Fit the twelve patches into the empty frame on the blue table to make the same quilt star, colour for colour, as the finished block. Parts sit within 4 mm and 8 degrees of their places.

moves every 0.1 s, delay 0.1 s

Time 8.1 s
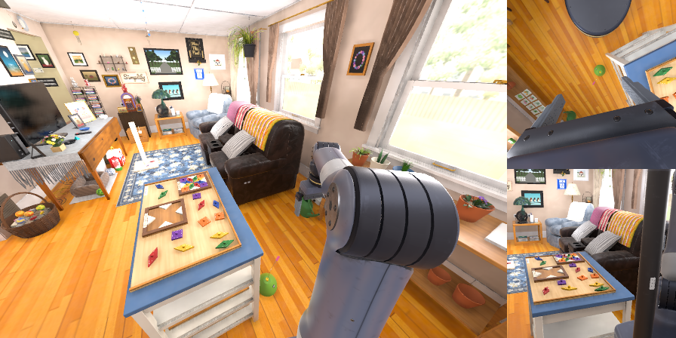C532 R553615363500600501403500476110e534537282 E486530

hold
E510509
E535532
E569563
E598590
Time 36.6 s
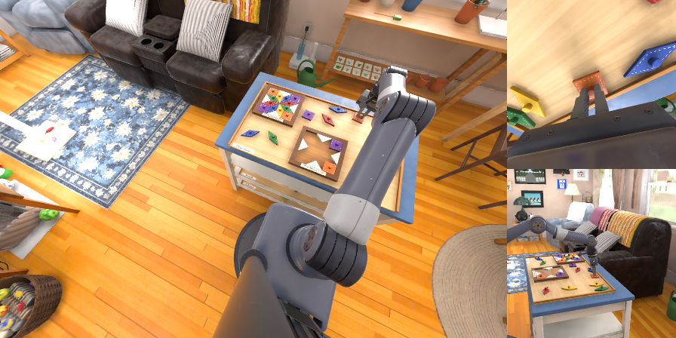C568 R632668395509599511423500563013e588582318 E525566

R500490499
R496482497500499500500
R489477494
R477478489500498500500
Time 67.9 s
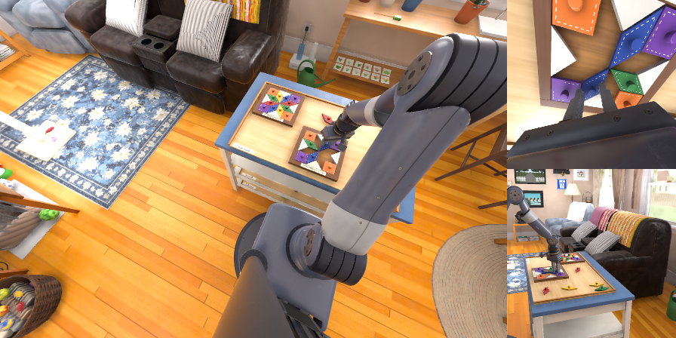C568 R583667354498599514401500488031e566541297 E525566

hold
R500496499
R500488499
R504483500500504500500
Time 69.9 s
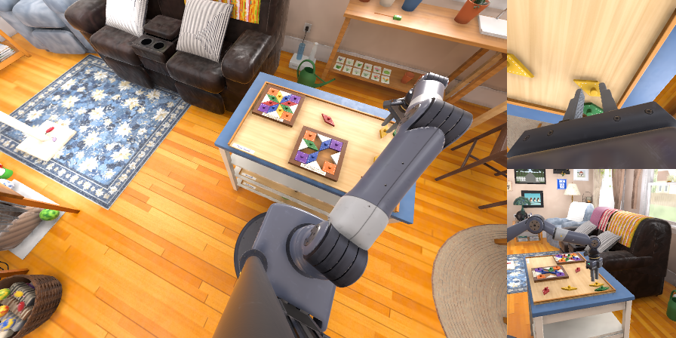C568 R655664373507600500484501599031e600579309 E525566

R504512501
R501511500500501499500
hold
R499500500
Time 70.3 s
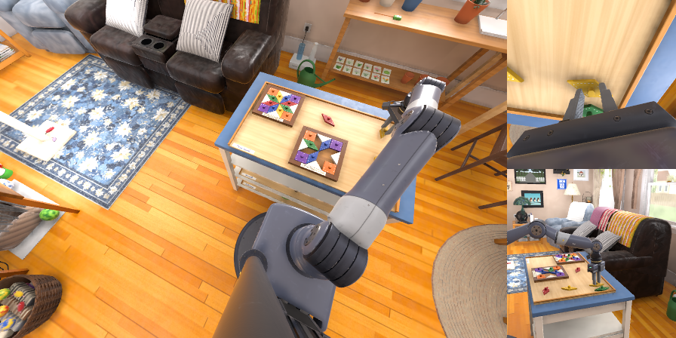C568 R657669374507600500490500599031e602585310 E525566

hold
hold
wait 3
R499498499
hold
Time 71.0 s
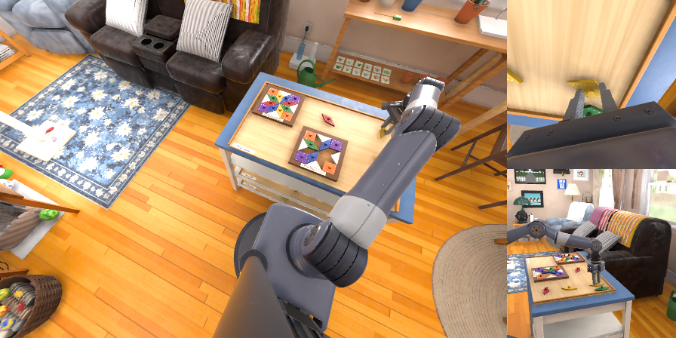C568 R657669374507600500490500599031e602585310 E525566

R499499499
hold
hold
R500499499500500500469
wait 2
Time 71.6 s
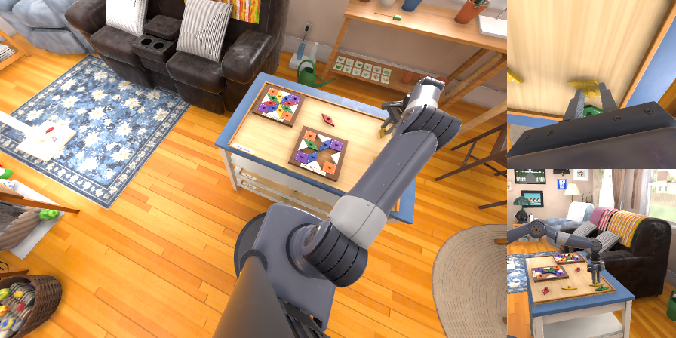C568 R657668374507600500490500599030e601585310 E525566

hold
hold
hold
R499498499
R499492499
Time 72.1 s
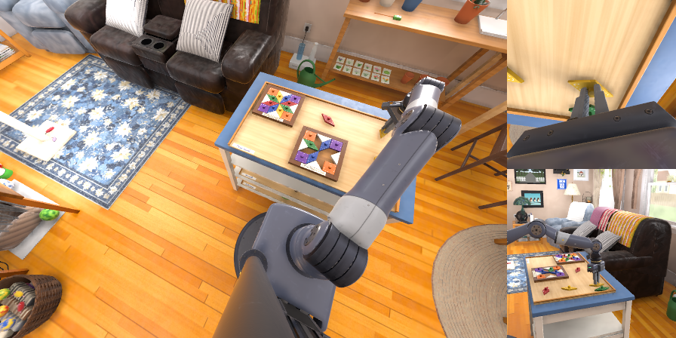C568 R657668374507600500490500599013e602585310 E525566

R498485499
R492480498500498500500
R483477496500495500500
R467481493500492500500
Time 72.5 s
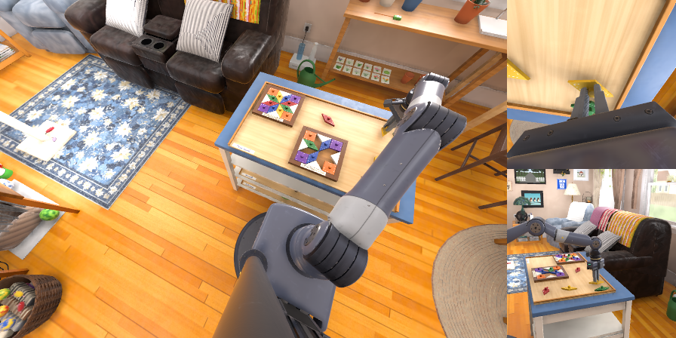C568 R656663373507600501489500599013e600581309 E525566

R453490489500491500500
R442496487500490500500
R437498486500490501500
R434500486500490501500
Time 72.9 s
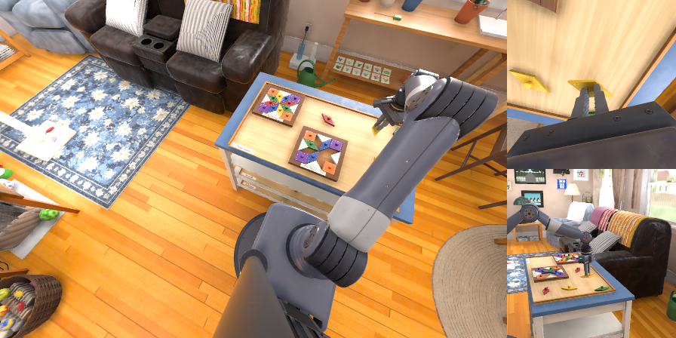C568 R637658370508600502476500597013e589562306 E525566

R434500486500490501500
R435500485499490501500
R434500485499490501500
R434500486500489500500
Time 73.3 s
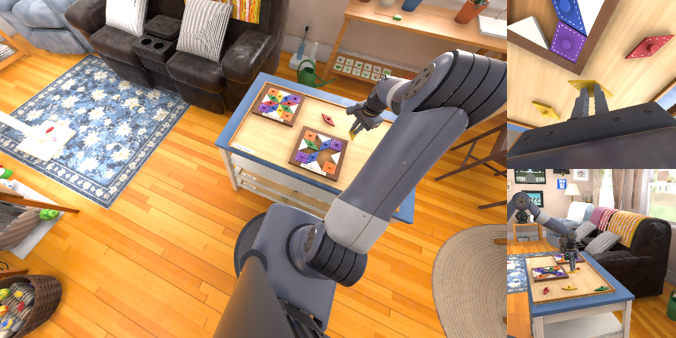C568 R609658364507600503461500592013e575548301 E525566

R436499486500489500500
R446500488500490501500
R458501490500490501500
R472503493500493501500
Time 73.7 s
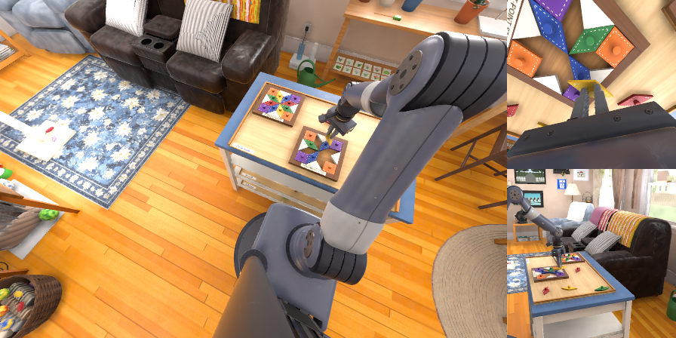C568 R582659359507600504447500585013e562541297 E525566

R483505496500496500500
R493504498500498500500
R498501499
hold
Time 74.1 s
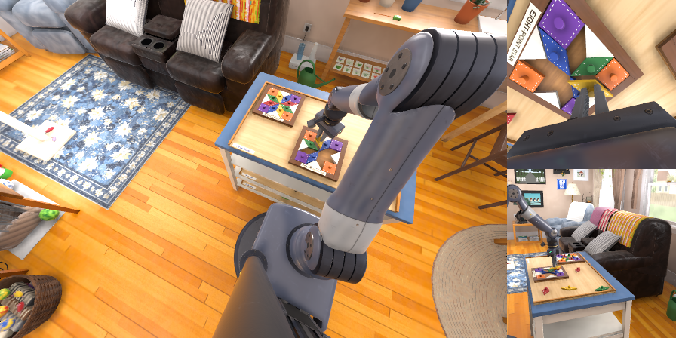C568 R573660357506600504441500580013e558540297 E525566

hold
hold
hold
hold
hold
hold
R501500499
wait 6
R501504499
R501509499
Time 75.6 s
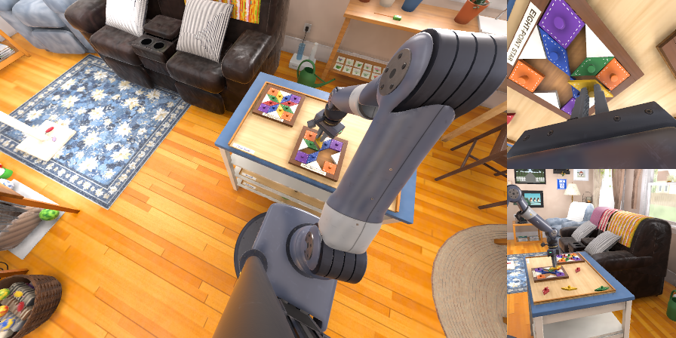C568 R574660357506600504441500580013e558540297 E525566

R500511499500499500500
R500510499
R500508499
R500506499
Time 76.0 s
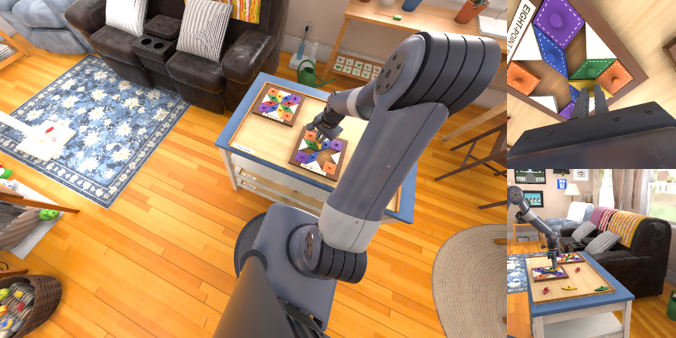C568 R574665357506600504440500580013e559542299 E525566

hold
R500500499
hold
hold
R501499499500500500518
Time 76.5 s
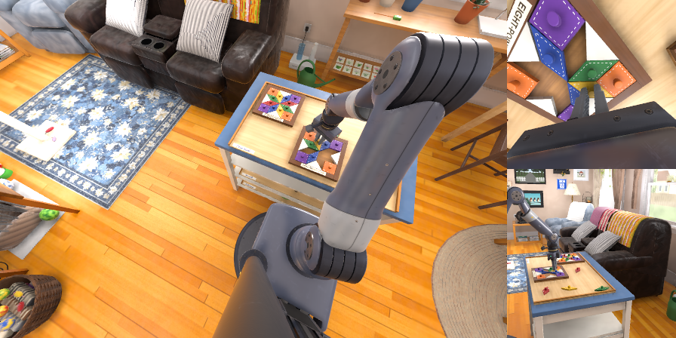C568 R574667357506600504440500580013e559543300 E525566

hold
hold
hold
R500495499
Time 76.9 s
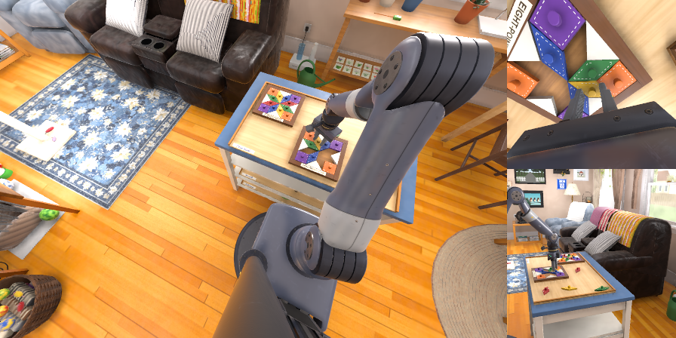C568 R574667356506600504440500580031e559543300 E525566

R500487499
R502484503
R505488509500501501500
R512493520499501502500
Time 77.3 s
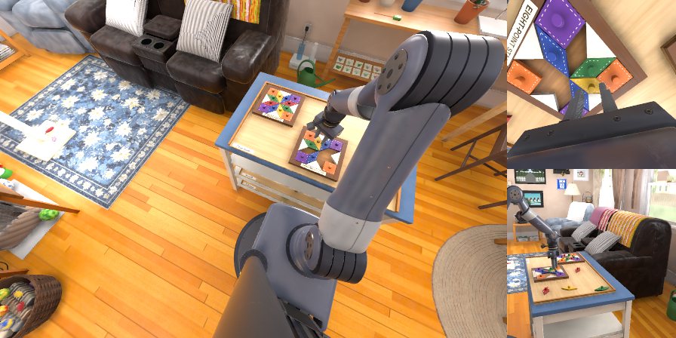C568 R574662357506600504440500580031e559541298 E525566

R519497533
R525499544499500502500
R530500552498500502500
R529503550499501502500
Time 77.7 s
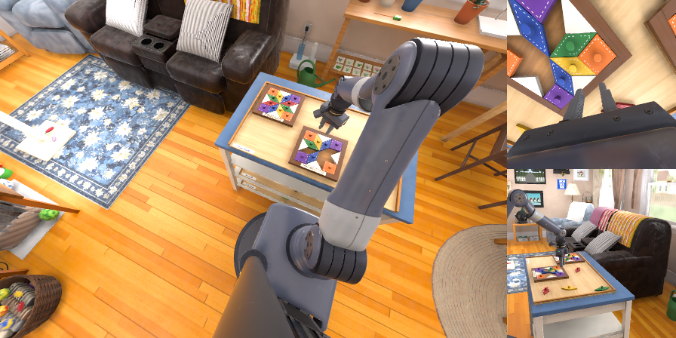C568 R581661371503600503441500580031e563548305 E525566

R524508542499501502500
R517509530
R512508520
R506507510501500500500
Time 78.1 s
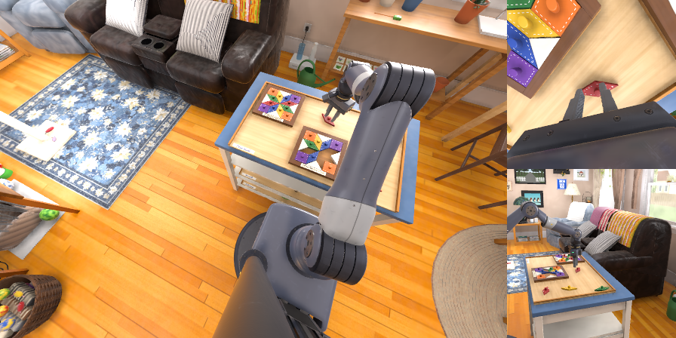C568 R591664389500600500441501581031e569564317 E525566

R502512503
R500512500
R500506499500500500500
hold
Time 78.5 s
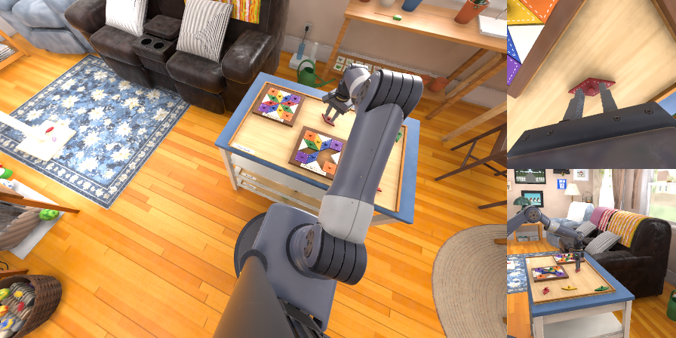C568 R593669391500600500441500581031e570569320 E525566

hold
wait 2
R500499499500500500469
hold
hold
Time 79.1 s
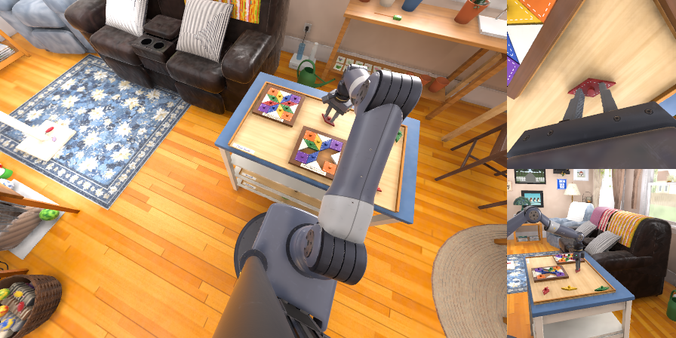C568 R593669391500600500441500581027e571570320 E525566

hold
hold
hold
R500496499
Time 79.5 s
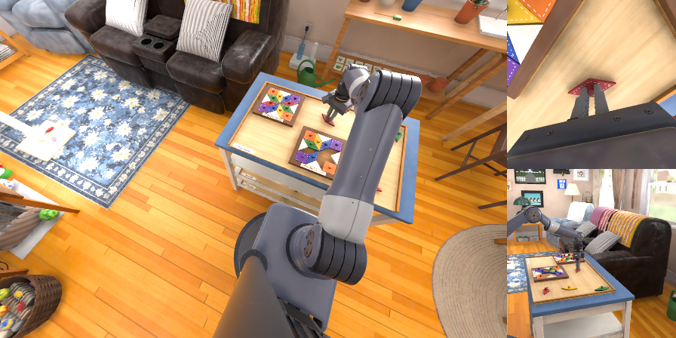C568 R593669391500600500441500581013e571570320 E525566

R500489499
R500482496500497500500
R499477490500492500500
R497479478500485500500
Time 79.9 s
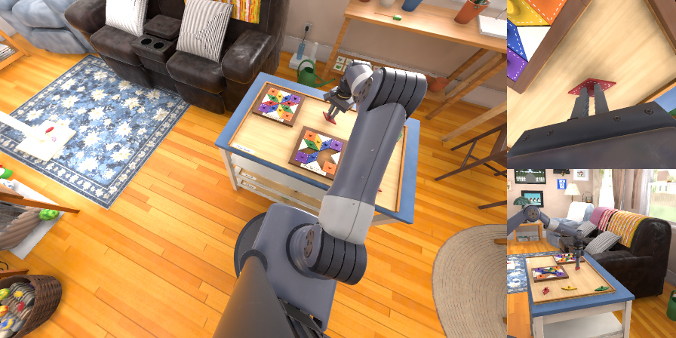C568 R593664391500600500438500579013e570567318 E525566

R494485465500478501500
R492492453500474501500
R491497446500473500500
R490499444499473500500
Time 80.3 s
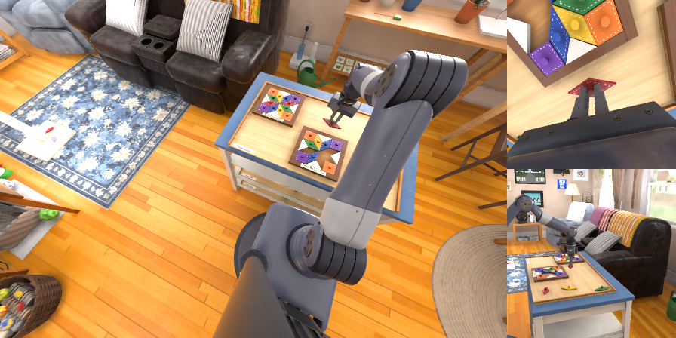C568 R590658375500600501416500554013e568554309 E525566

R490499443499473500500
R492500447499473500500
R493502457499474500500
R495505469499477501500
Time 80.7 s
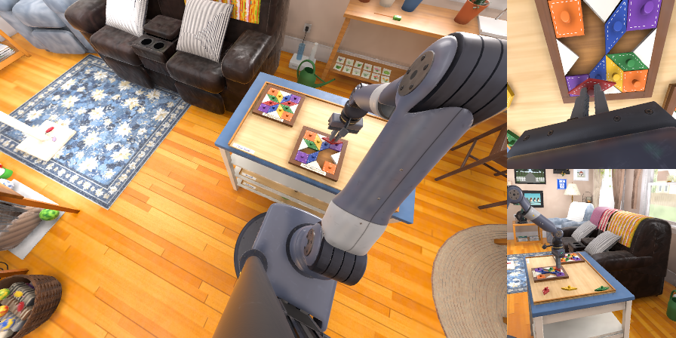C568 R587658352501600500401501517013e566541296 E525566

R497506479500484501500
R498505489500491500500
R499502496
hold
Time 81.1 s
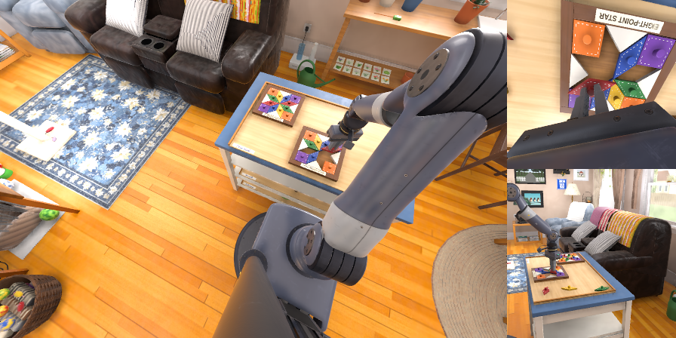C568 R585661345500600500400500496013e566538292 E525566

hold
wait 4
R501505499
R502510499
R501511499
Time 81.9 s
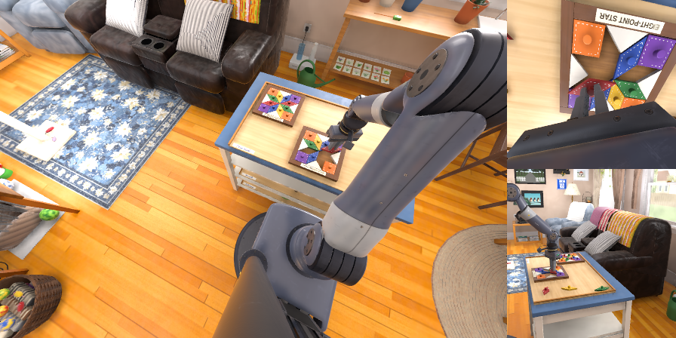C568 R586662345500600500400500496013e566538293 E525566

R500510500
R500508500
R501506500
hold
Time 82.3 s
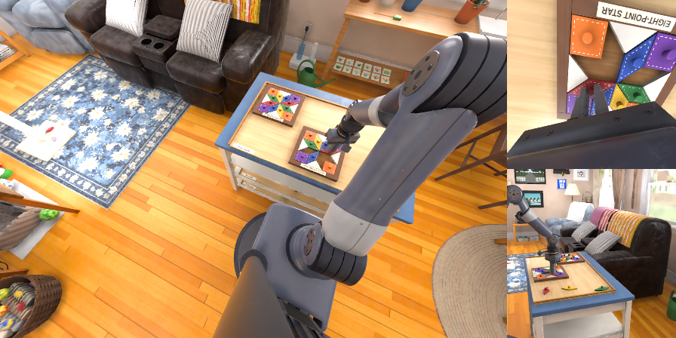C568 R586666345500600500400500496013e567541296 E525566

hold
R500500499500500500518
hold
hold
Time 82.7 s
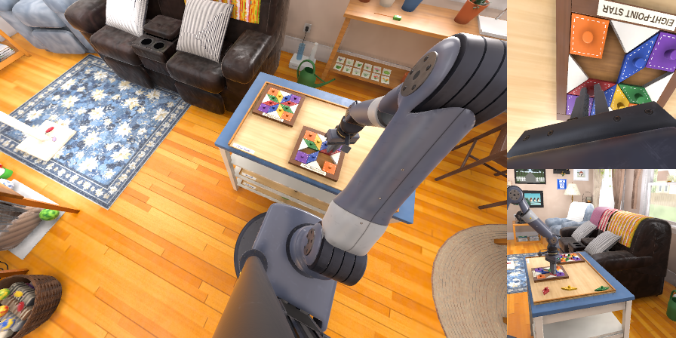C568 R586667345500600500400500496017e567541296 E525566

hold
R500498499
R500491499
R502484499
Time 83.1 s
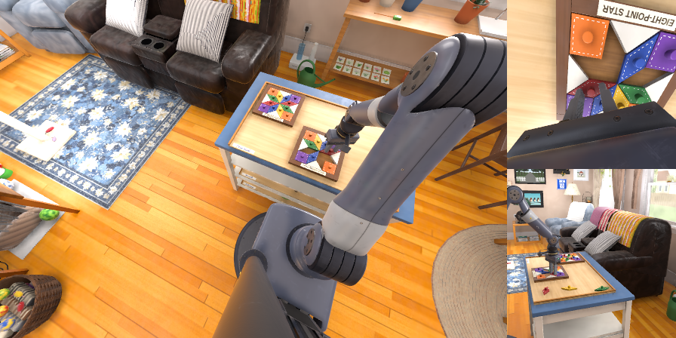C568 R586667345500600500400500496030e567541296 E525566

R507485501501504500500
R514490504502510500500
R528494508503516500500
R541498511503520500500
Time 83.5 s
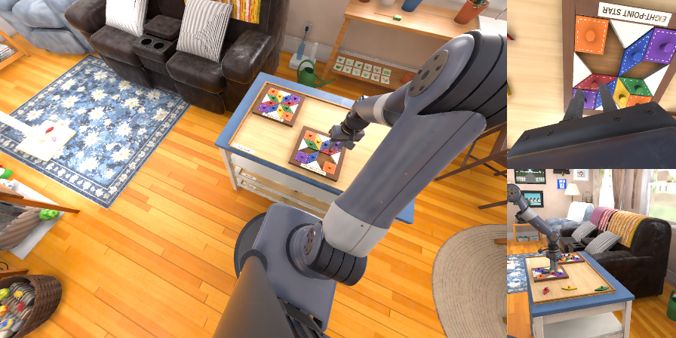C568 R589661346500600501400500503030e567539293 E525566

R551500514503523499500
R556500515503523499500
R557499516504522498500
R559499516504523498500
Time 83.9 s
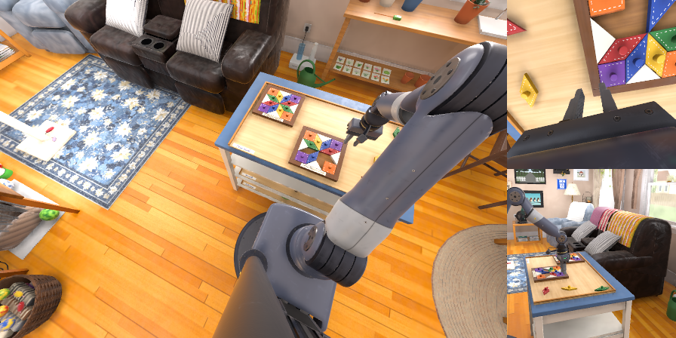C568 R609661352502600505406500534030e577544295 E525566

R557499516503522498500
R557499516503522497500
R559500516503523497500
R557500515503522497500
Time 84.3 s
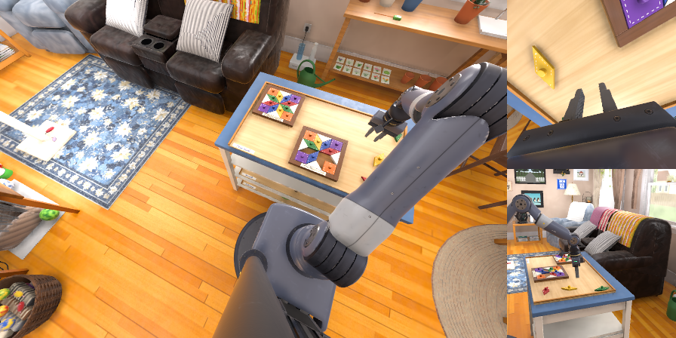C568 R635661359507599508423500564030e589553299 E525566

R558499516502522496500
R555499516502522496500
R547504513502522496500
R538508510502521496500
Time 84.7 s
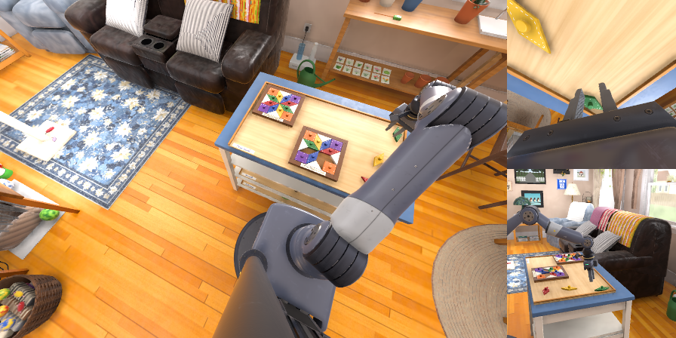C568 R659661366514599508449500586030e600569303 E525566

R526509507502517496500
R515508504501511498500
R507510502
R502513500500501499500
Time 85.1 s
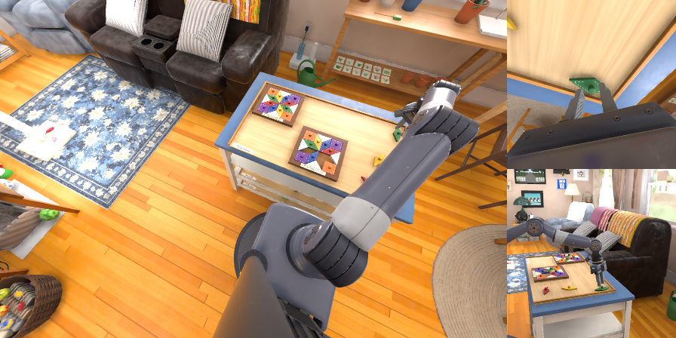C568 R671665370519598506472500596030e605582306 E525566

R499509500
hold
hold
hold
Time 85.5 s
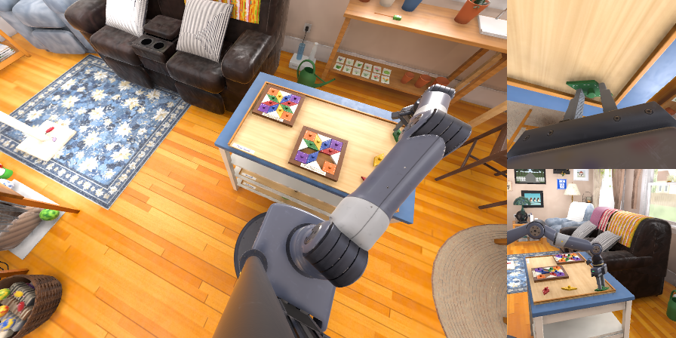C568 R672669370520598505473500596030e605585307 E525566

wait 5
R499499499500500500470
hold
hold
hold
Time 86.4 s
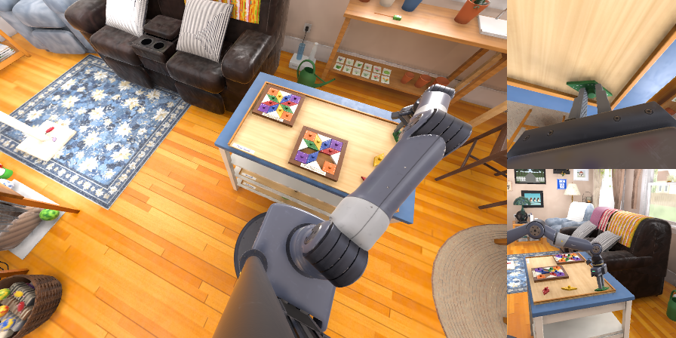C568 R672669370520598505473501596014e605585307 E525566

hold
hold
R500495499
R500489499
R496482498501498500500
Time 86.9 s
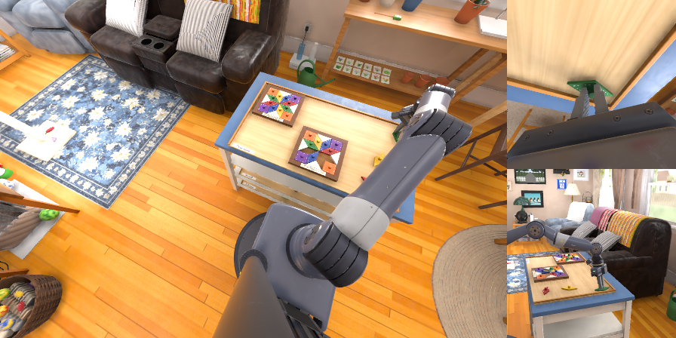C568 R672668370520598505472501596013e605584307 E525566

R489477496500494500500
R477478491500489500500
R462486485500485500500
R450492480500482500500
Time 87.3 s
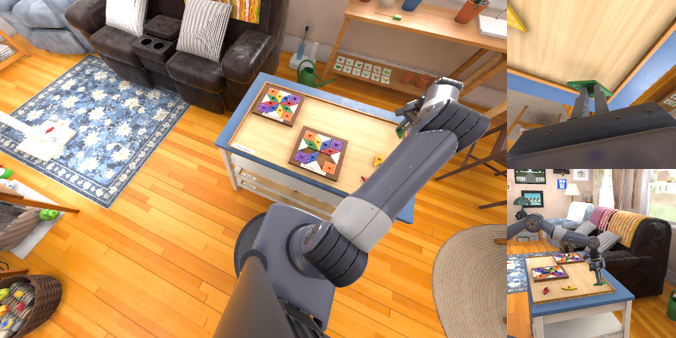C568 R667660368520598507464500593013e602573304 E525566

R442496478500481501500
R438499476499481501500
R439500475499481501500
R438501475499481501500
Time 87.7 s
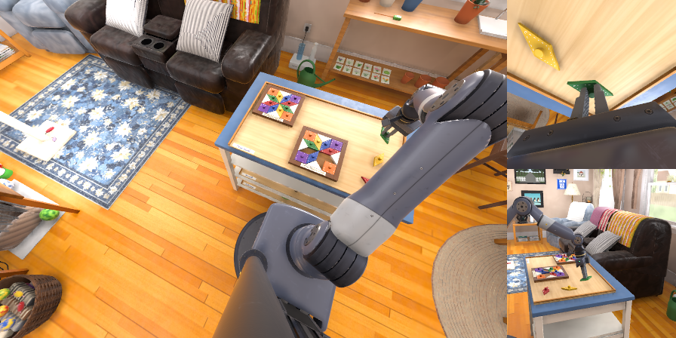C568 R644658360517598513440500580013e590553297 E525566

R438500475500481501500
R439500476500481501500
R438500476500481501500
R439500476499481501500
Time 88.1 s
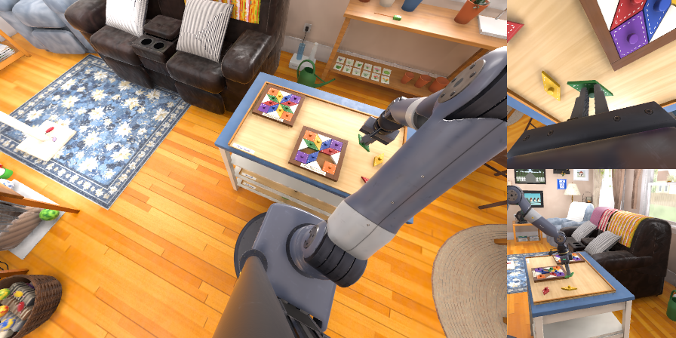C568 R618658349513598517420500559013e577540289 E525566

R438500475499481501500
R444501478500481501500
R455502482500481500500
R467504487500484500500
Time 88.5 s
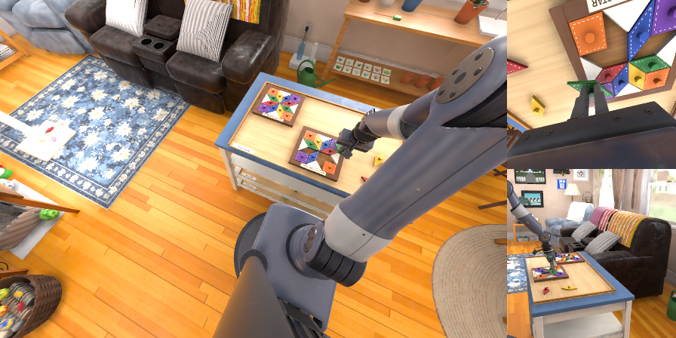C568 R592658340508598520406500535013e566532282 E525566

R479506492500489501500
R489505495499494501500
R497502498
R499500499500499500500
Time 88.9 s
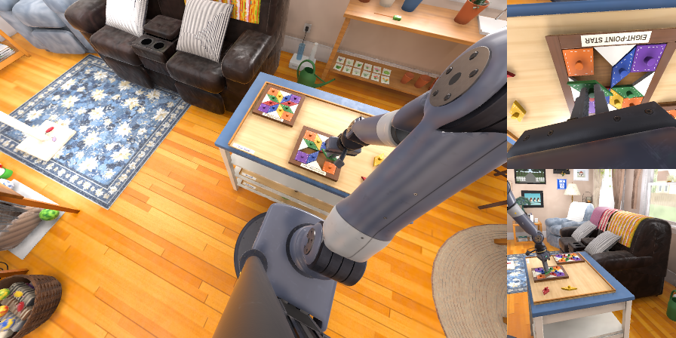C568 R582660336504598520402500517013e562531281 E525566

hold
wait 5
R501500499
R501501500
hold
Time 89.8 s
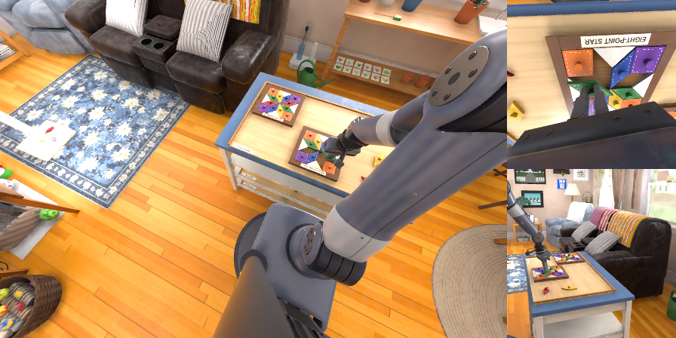C568 R582660335504598520401500517013e562531281 E525566

hold
hold
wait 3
R501504499
R502509498
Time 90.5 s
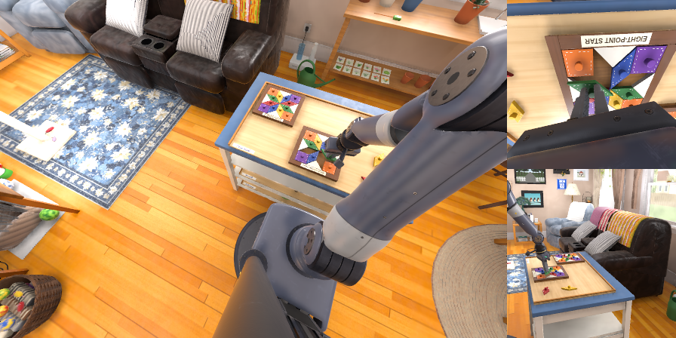C568 R582661336504598520401500517013e563531282 E525566

R501511498
R501510499
R500508500
R500506500
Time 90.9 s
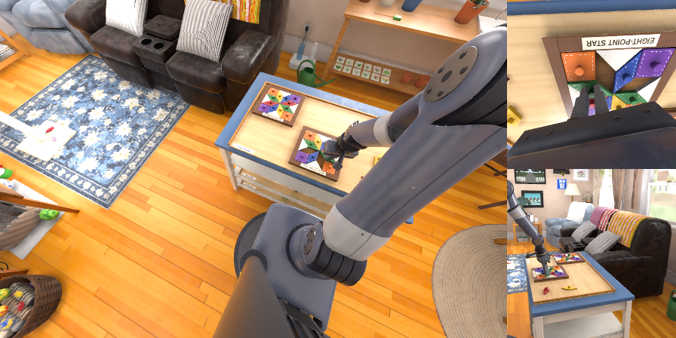C568 R582665335504598520401500517013e564533285 E525566

hold
hold
hold
R501499499500500500518
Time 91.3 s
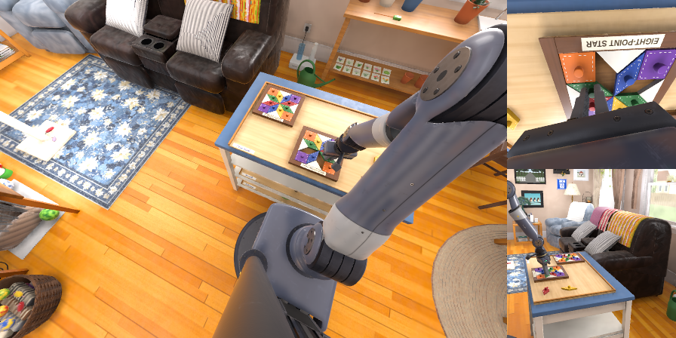C568 R582667335504598520401500517013e565534286 E525566

hold
hold
hold
hold
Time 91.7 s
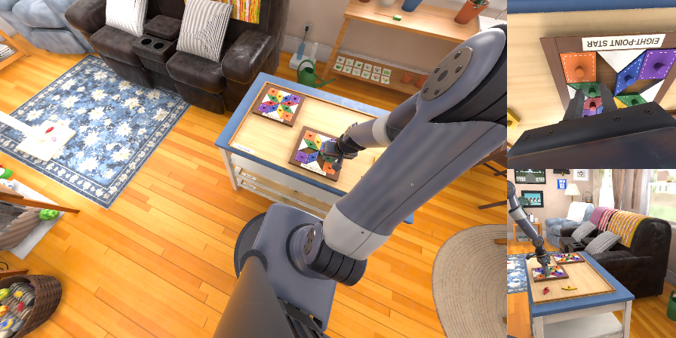C568 R582667335504598520401501517031e565534286 E525566

hold
R500496499
R500488499
R503485499500502500500
R509488500499505501500
R520493500497508501500
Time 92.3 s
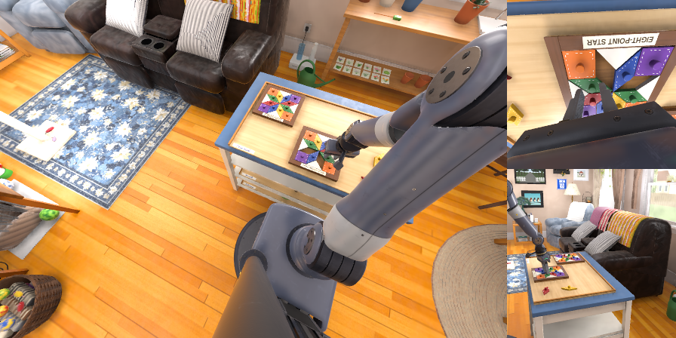C568 R583663335504598520402501518031e564532283 E525566

R534497500496511501500
R544499499496513501500
R551500499496514501500
R555500499496513502500
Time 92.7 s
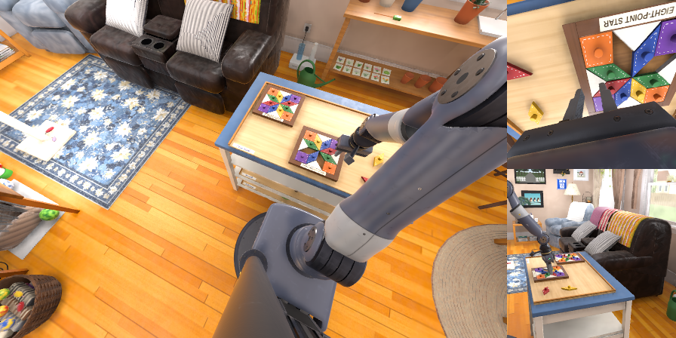C568 R596661335505599515405500532031e569534283 E525566

R555500499495513502500
R555499500495514502500
R555499500496514502500
R550502499496514502500
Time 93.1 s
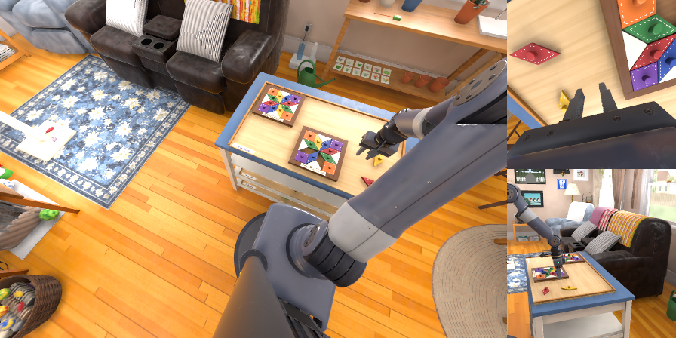C568 R620661336504600507414500551031e581540286 E525566

R540507499496513502500
R529510500497511501500
R518509500498508501500
R510509500
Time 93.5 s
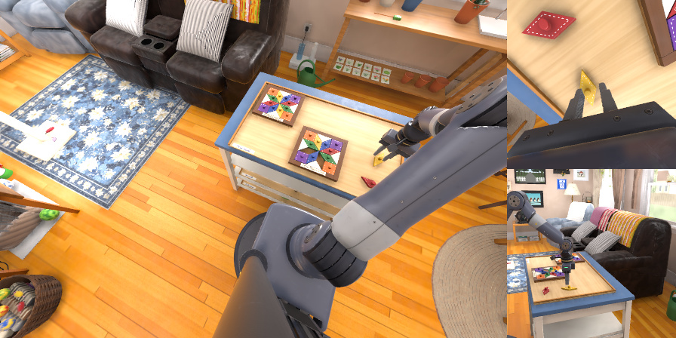C568 R638664335501600500425500567031e592548289 E525566

R503512499500502500500
R500512499
hold
hold
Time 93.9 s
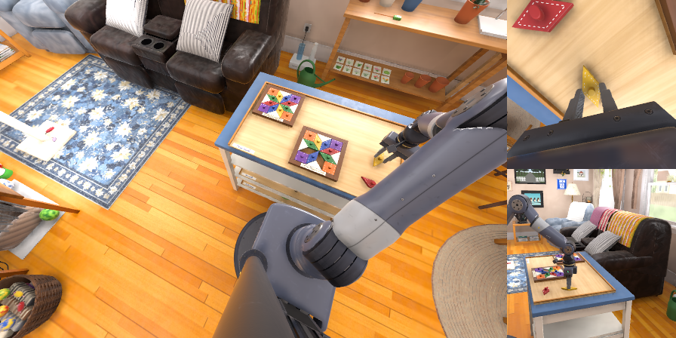C568 R640669335500600500428500570031e596552291 E525566

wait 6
R499499499
hold
hold
hold
R500499499500500500469
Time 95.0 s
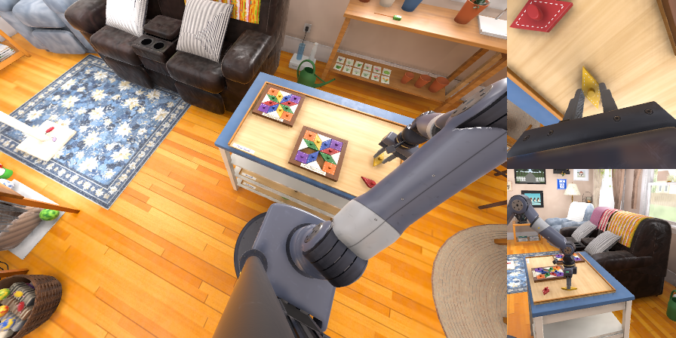C568 R640669335500600500428500570031e595552291 E525566

hold
hold
hold
hold
